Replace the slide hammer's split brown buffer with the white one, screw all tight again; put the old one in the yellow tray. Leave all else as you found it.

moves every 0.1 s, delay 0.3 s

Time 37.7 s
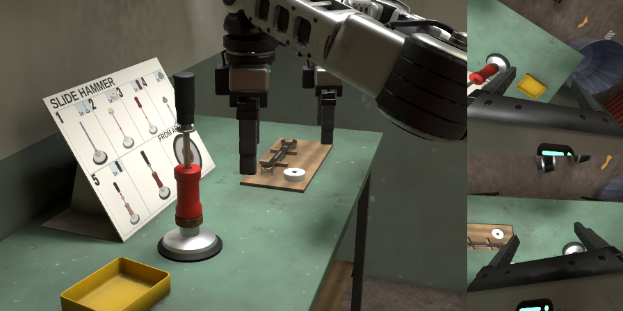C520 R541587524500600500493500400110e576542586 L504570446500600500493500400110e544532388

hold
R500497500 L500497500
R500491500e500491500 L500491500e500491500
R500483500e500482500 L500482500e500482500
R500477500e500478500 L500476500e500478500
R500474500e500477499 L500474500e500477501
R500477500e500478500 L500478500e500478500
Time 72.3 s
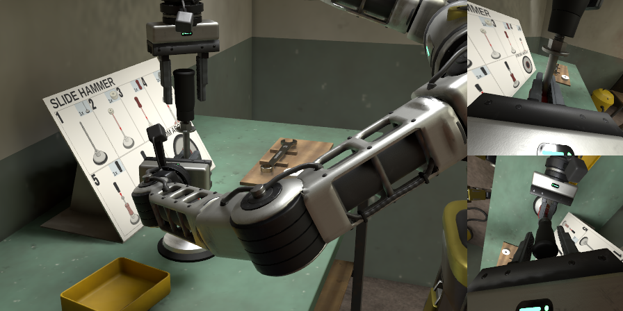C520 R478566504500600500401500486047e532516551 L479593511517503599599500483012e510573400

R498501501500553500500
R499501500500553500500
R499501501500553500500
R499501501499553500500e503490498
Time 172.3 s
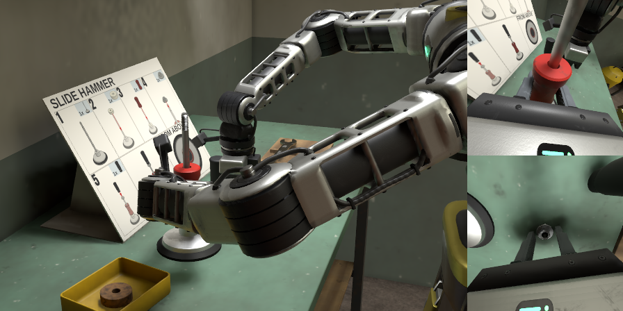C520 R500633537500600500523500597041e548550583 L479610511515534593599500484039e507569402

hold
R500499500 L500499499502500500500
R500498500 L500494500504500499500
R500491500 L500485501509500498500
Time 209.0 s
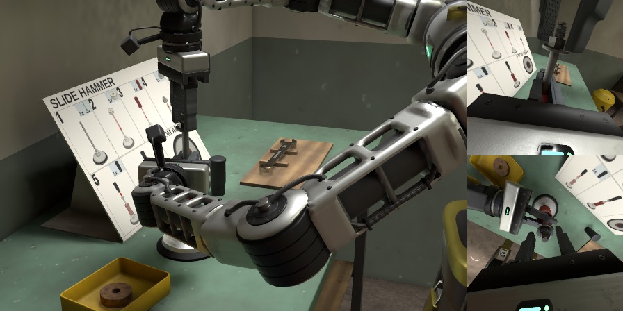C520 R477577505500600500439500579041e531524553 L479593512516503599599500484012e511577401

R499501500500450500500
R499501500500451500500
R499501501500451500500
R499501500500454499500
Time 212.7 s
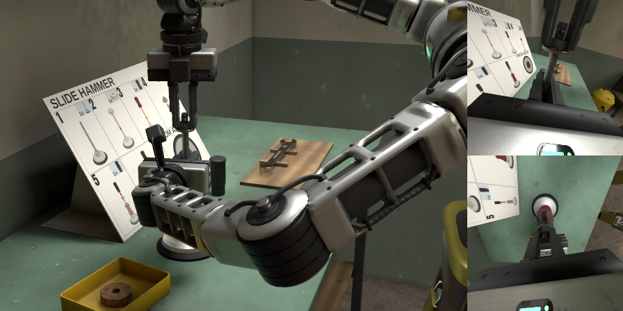C520 R478577504500600500600500493018e532517551 L479593512516503599599500484012e511577401

hold
hold
R499498501
R499495500
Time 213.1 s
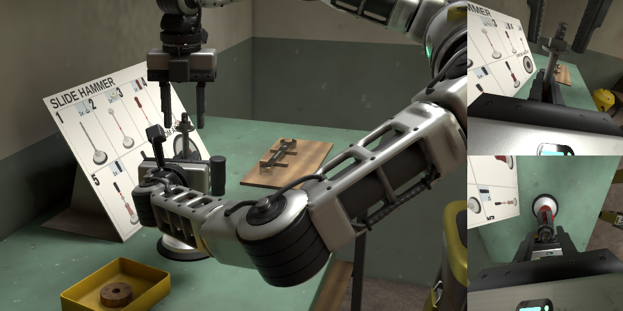C520 R477577505500600500600500492045e532517551 L479593512516503599599500484012e511577401

R499488503500498500500
R501480507500495500500
R505477518500487500500
R510480532500475500500
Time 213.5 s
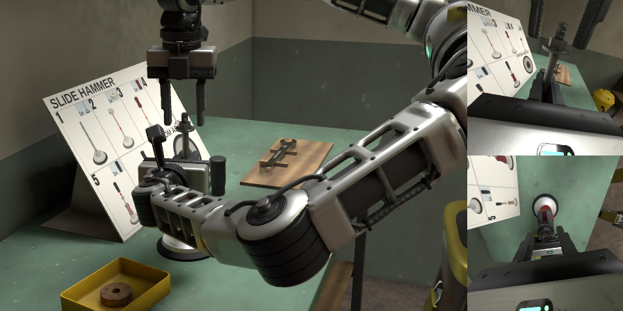C520 R477576505500600500600500492045e532516551 L479593512516503599599500484012e511577401

R514488544500469500500
R518499553500470500500
R521509556500479499500
R523517556500493499500
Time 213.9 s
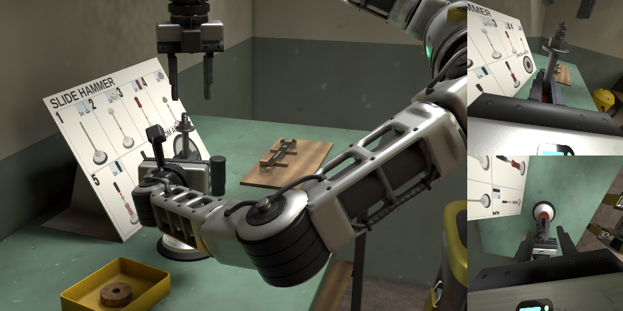C520 R481566515499600500598501520045e536513558 L479593512516503599599500484012e511577401

R524523554500505499500
R524526553500512499500
R524527553501516500500
R524527553501517500500
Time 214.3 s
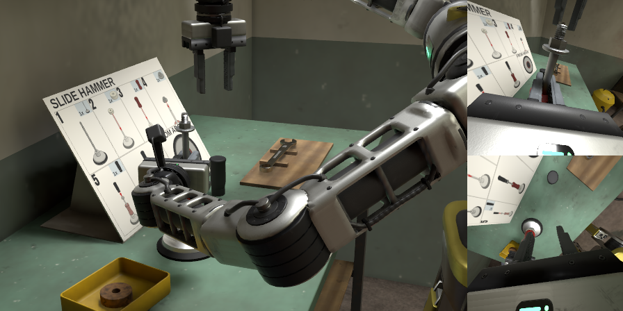C520 R493572542500600499592501540045e552517583 L479593512516503599599500484012e511577401

R524527553500517499500e539513525
R525528553500517499500
R524527552500517500500
R524528552500516500500
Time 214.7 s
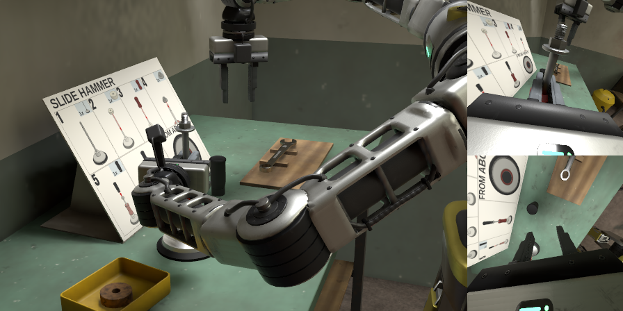C520 R503582563499600500598501519045e565523594 L479593512516503599599500484012e511577401

R524528553500516499500
R525527553500517499500
R524526550501516500500
R521524546501514500500
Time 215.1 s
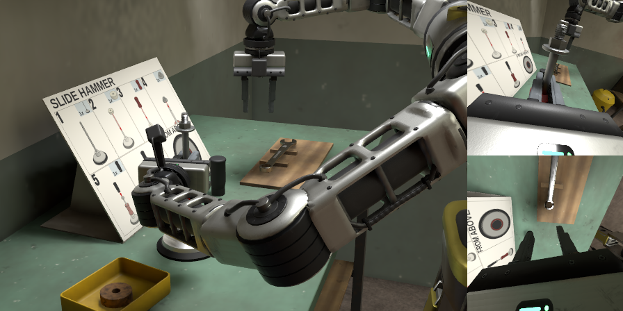C520 R515596589500600499599500490045e586532603 L479593512516503599599500484012e512577401

R517519537500512500500
R511513525500508500500
R505508514501504500500
R501504506
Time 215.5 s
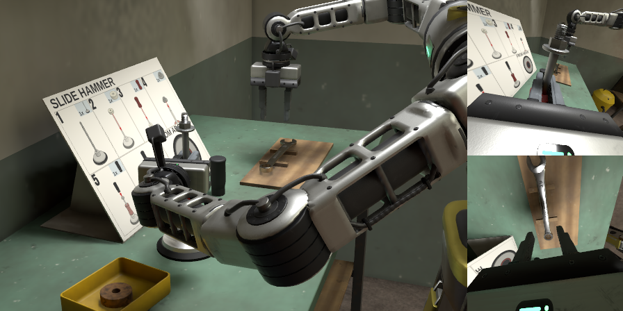C520 R525606609500600499595500468045e596537605 L479593512516503599599500484012e512577401

hold
R499500500
hold
hold
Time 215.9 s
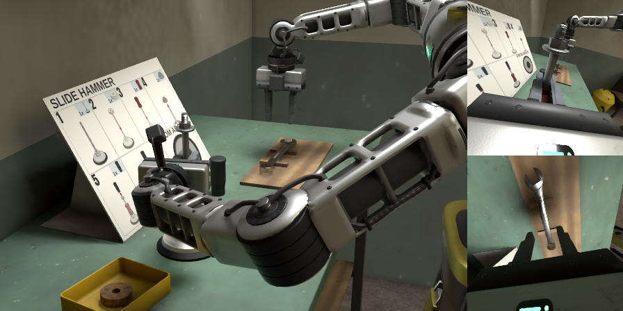C520 R527608612499600500594501465045e597538605 L479593512516503599599500484012e511577401

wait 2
R499509500
R498520501e494499499
R498534501500501499500
R497542501
R499542501
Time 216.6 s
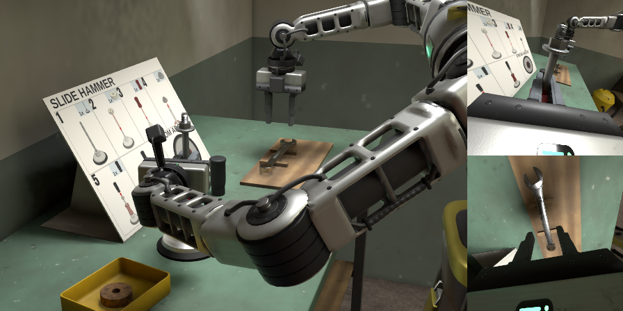C520 R527611612499600500594501465045e597538605 L479593512516503599599500484012e511577401

R499534501
R499522500
R499511500
hold
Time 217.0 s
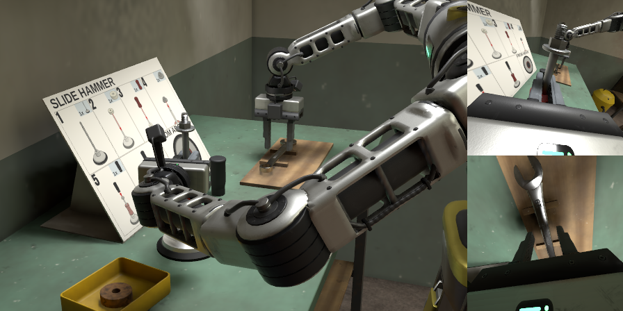C520 R527628613500600500593500464045e591540604 L479593512516503599599500484012e511577401

hold
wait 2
R499501500499501500464
hold
R499501501500500500500
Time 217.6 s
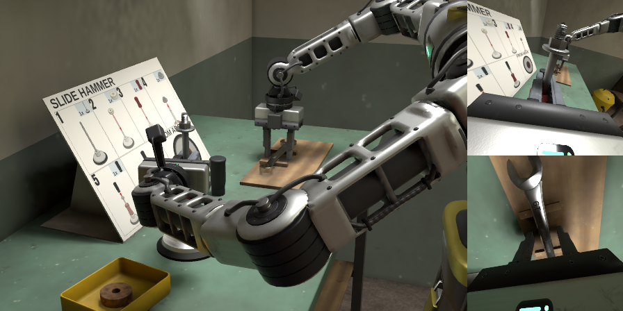C520 R527632613500600500593500464045e589542604 L479593512516503599599500484012e511577401

hold
R499500500
R499496500
R499490500
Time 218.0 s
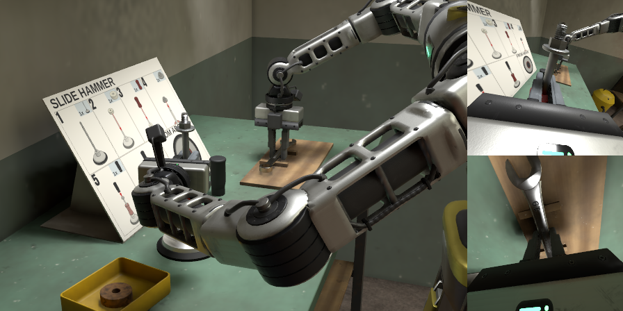C520 R526632613500600500593500464019e589542604 L479593512516503599599500484012e511577401

R499478499500499500500
R498467496500496500500
R497461486500489500500
R497461473500481499500
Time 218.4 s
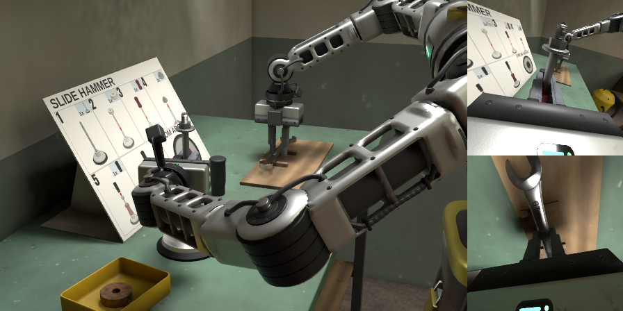C520 R527628613500600500593500464019e590541604 L479593512516503599599500484012e511577401

R495467460500472499500e504491500
R494473450500464500500e496490499
R494476445500460500500e489489498 L500514499
R494477443500459499500 L500516499
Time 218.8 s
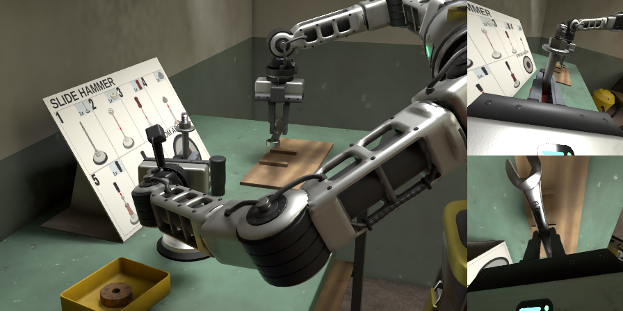C520 R526612604500600500599500485019e595538605 L479593512516503599599500484012e511577401

R493477442499459499500 L500518499
R493477442499458499500 L500520499
R493478443499458500500
R493478443500459500500 L500521499
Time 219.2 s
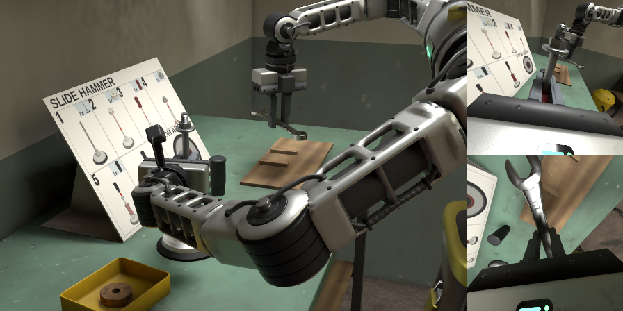C520 R523599576500600500585500552019e588532604 L479593512516502599599500484012e511577401

R492477443500459499500e462480484
R492477443499459499500e460480479
R492478444499460500500e462481476
R491480447499463500500e463483473
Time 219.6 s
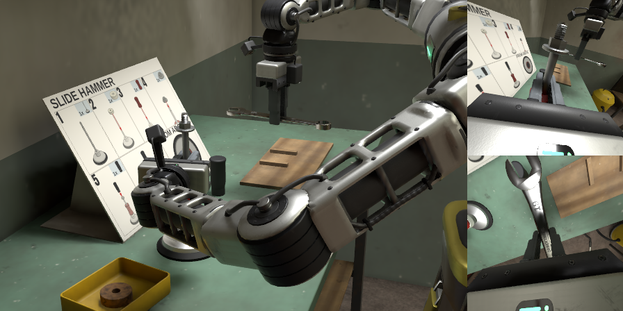C520 R521589550500600501537499593019e573525598 L479593512517502599599501483012e512577401

R487484454499471500500
R482489463499479500500
R479494473499488500500
R479498482500495500500
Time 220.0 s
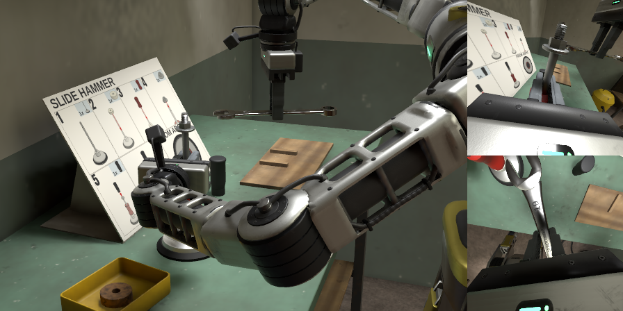C520 R518580527500600501482499598019e557518587 L479593512517502599599501483012e512577401

R483500490
R488500495
hold
hold
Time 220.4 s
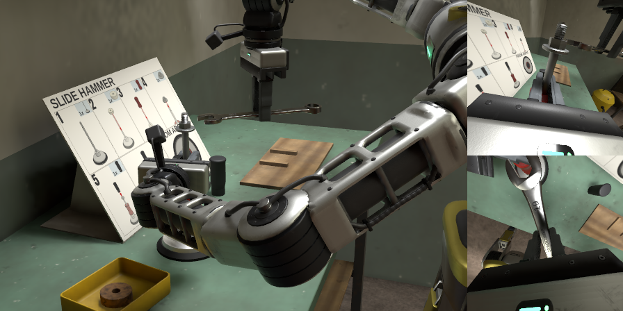C520 R511578518500600501470499595019e549517579 L479593512517502599599501483012e512577401

R498501501
hold
hold
hold
R497501501
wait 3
